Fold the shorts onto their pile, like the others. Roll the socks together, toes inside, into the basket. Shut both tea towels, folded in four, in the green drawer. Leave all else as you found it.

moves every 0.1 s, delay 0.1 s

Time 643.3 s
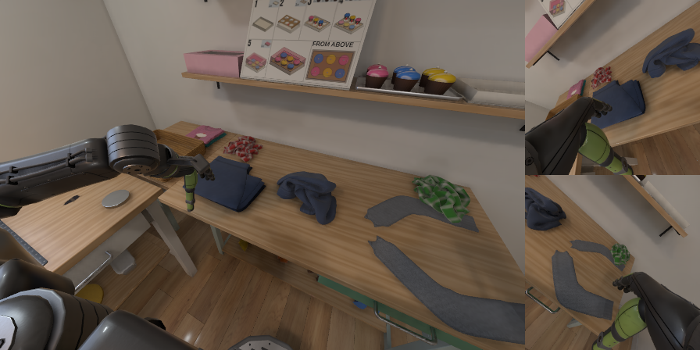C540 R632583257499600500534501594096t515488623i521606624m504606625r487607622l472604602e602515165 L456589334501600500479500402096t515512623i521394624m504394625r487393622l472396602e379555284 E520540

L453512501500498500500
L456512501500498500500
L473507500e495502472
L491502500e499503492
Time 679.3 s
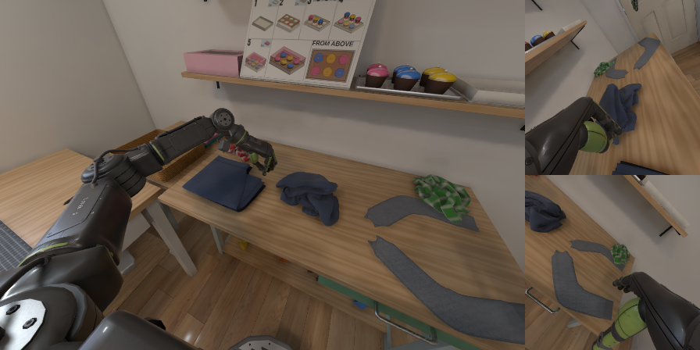C540 R632582257499600500534501594096t515488623i521606624m504606625r487607622l472604602e602515165 L502600370513599500401513500000t511452621i523454624m504441625r487449621l473447609e418566322 E520540

L509511497498485504500t501529503i502472504m500483501r500480501l499476501
L509510497498485504500t501530501i500473501m501486500r500477500l500476500e501496501
L509511497498484504500t501520500i499482499m501488499r501484500e501494501
L509511497498484503500t501509500i498488498r500490499l501492499
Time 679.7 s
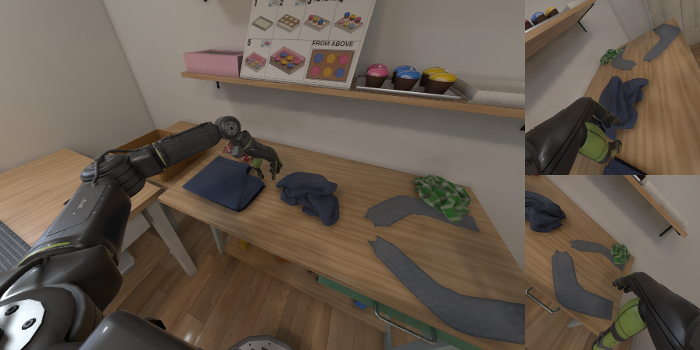C540 R632582257499600500534501594096t515488623i521606624m504606625r487607622l472604602e602515165 L506605369508600499402508479035t512478624i524430629m504426626r487430622l472425611e418565322 E520540

L509511496498485503500t501503500i498495498r500494499
L509511496498485504500t501501500
L509511497497485504500t501500500
L509511497497484504500
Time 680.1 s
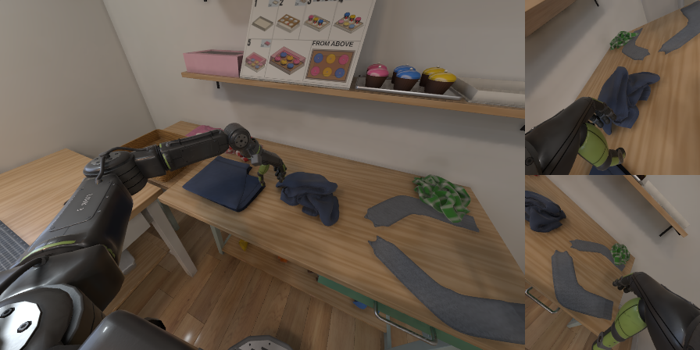C540 R632582257499600500534501594096t515488623i521606624m504606625r487607622l472604602e602515165 L510610368503600497410501457052t513487623i522420626m504420625r487419621l473418610e421564323 E520540

L509511497498484504500t501500501i499500499
L508511497498485504500t501500501
L508510497498485504500
L508511497498484504500
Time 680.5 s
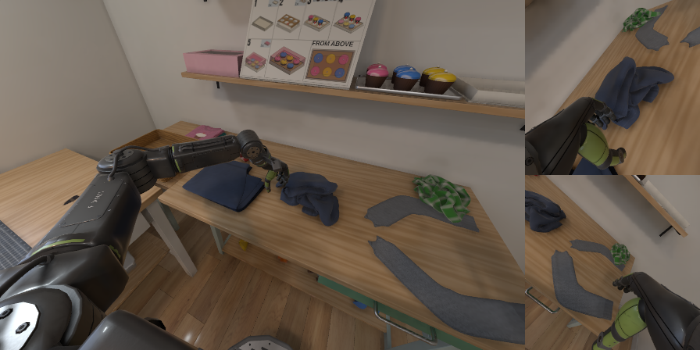C540 R632582257499600500534501594096t515488623i521606624m504606625r487607622l472604602e602515165 L514615366498600493422494438053t514487624i521420625m504419625r487419621l473418610e426564325 E520540

L509511497498485504500e517497505
L509511497498485504500e519498505
L509510497498484504500
L507511497498486504500
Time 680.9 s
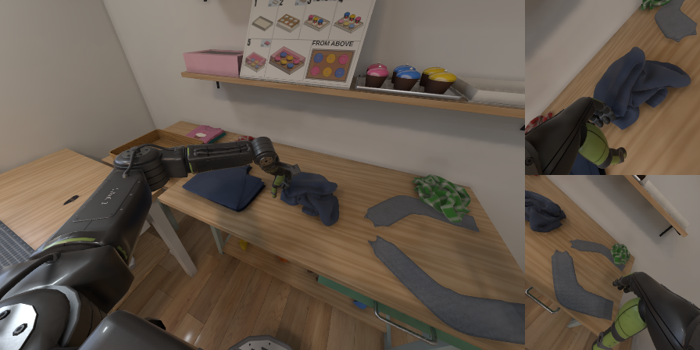C540 R632582257499600500534501594096t515488623i521606624m504606625r487607622l472604602e602515165 L519621365493599488441486420052t514487624i521420625m504419625r487419621l473418610e436564328 E520540

L504507498499491502500
hold
hold
hold
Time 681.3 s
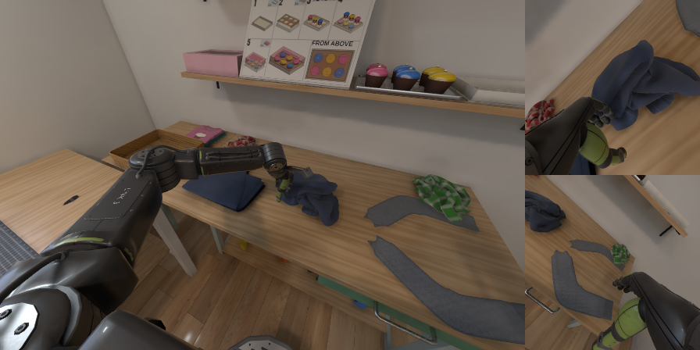C540 R632582257499600500534501594096t515488623i521606624m504606625r487607622l472604602e602515164 L520624364492599486451483414052t514487624i521420625m504419625r487419621l473418610e438565328 E520540

hold
L499501500
L499504500
L499505500499501500500
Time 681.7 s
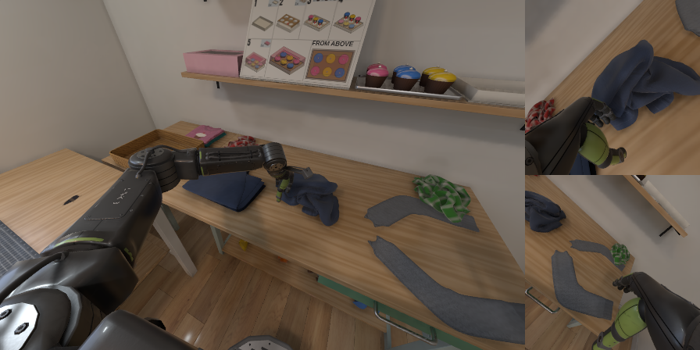C540 R632582257499600500534501594096t515488623i521606624m504606625r487607622l472604602e602515165 L520624365492599486451484414052t514487624i521420625m504419625r487419621l473418610e438565328 E520540

L499505500
L499504500
L499505500
L499505500
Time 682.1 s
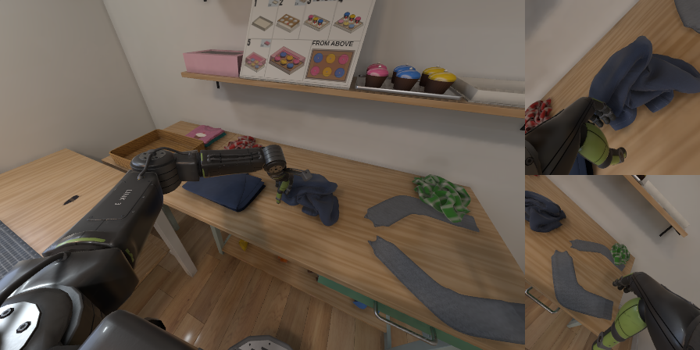C540 R632582257499600500534501594096t515488623i521606624m504606625r487607622l472604602e602515164 L520627365491598485450483415052t514487624i521420625m504419625r487419621l473418610e439566328 E520540

L499505500
L499505500
L499505500
L499504501500500500500
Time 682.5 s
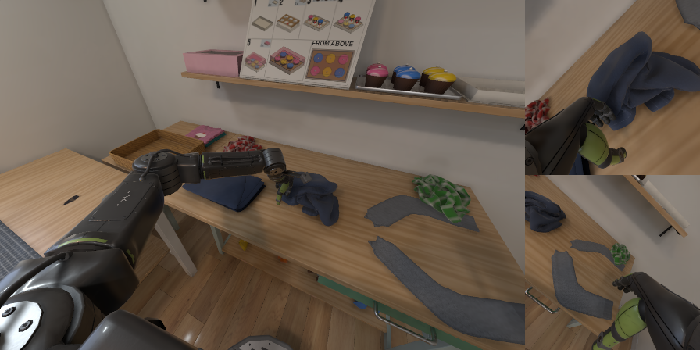C540 R632582257499600500534501594096t515488623i521606624m504606625r487607622l472604602e602515164 L520629365491598485450483415052t514487624i521420625m504419625r487419621l473418610e439568328 E520540

L499504501
L499505501
L500505501
L500505501
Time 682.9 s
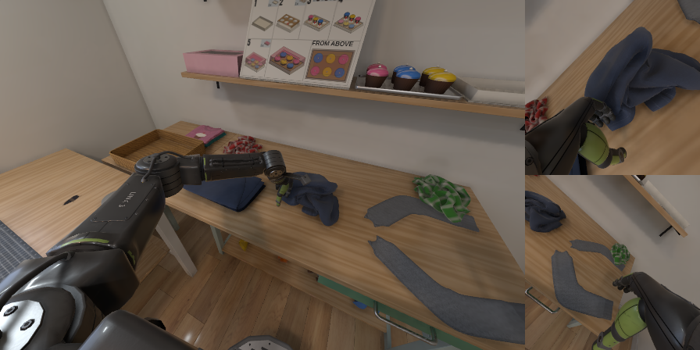C540 R632582257499600500534501594096t515488623i521606624m504606625r487607622l472604602e602515165 L520632366491598485450483415052t514487624i521420625m504420625r487419621l473418610e440569328 E520540

L499505500m499500501
L499504500
L498499499
Li501498501m500498501
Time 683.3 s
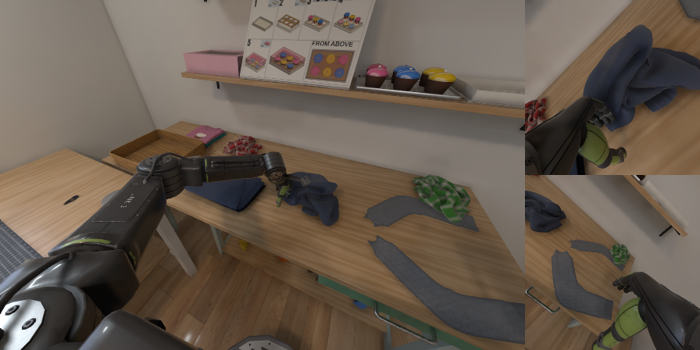C540 R632582257499600500534501594096t515488623i521606624m504606625r487607622l472604602e602515165 L521633366492599485450483415051t514487624i521421625m504421625r487419621l473418610e440570328 E520540

hold
L499500500i501498500m500498500
hold
hold
hold
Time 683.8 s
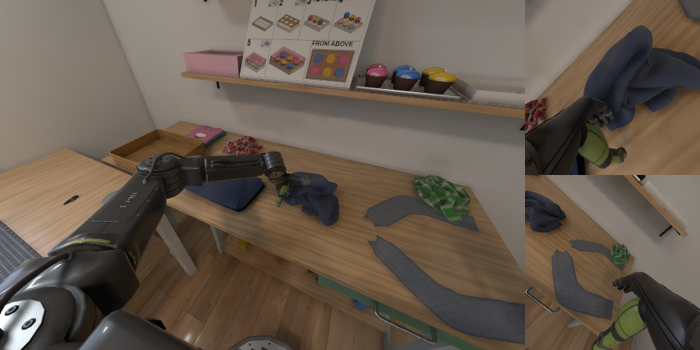C540 R632582257499600500534501594096t515488623i521606624m504606625r487607622l472604602e602515165 L521632366491599485450483415052t515487625i521420625m504420625r487419621l473418610e440569328 E520540

L496501497
L493501493
L490501489499500499500i500499500
L489501488
L489500488499500499500
